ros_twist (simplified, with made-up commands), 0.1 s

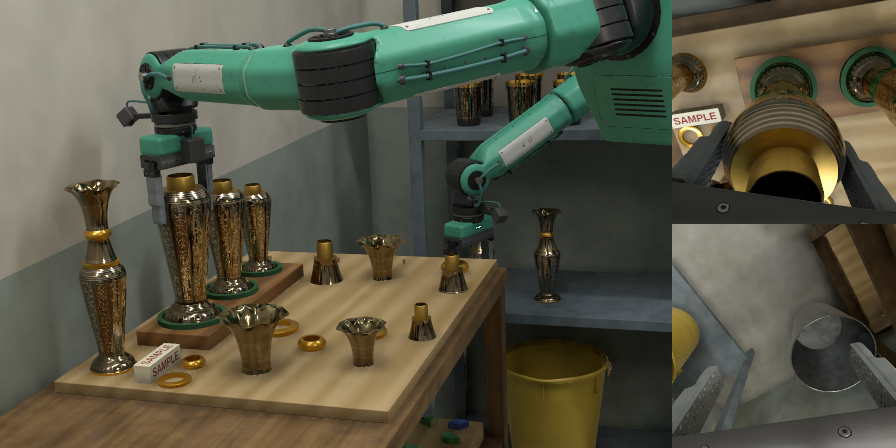R 561 -126 746, 0 0 -100, 0 100 0, 110. L 575 595 1039, 0 0 -100, 6 -100 0, 88. Base. Camera -692 1599 1394, 67 -71 -24, -74 -67 -6

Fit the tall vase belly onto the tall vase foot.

right_twist: {linear: {x: 0.000, y: 0.000, z: 0.000}, angular: {x: 0.00, y: 0.00, z: 0.00}}
right_gripper: {position: 0.110}
left_twist: {linear: {x: -0.001, y: -0.002, z: -0.004}, angular: {x: 0.02, y: -0.01, z: -0.01}}
left_gripper: {position: 0.099}
cmd_vel: {linear: {x: 0.000, y: 0.000}, angular: {z: 0.00}}
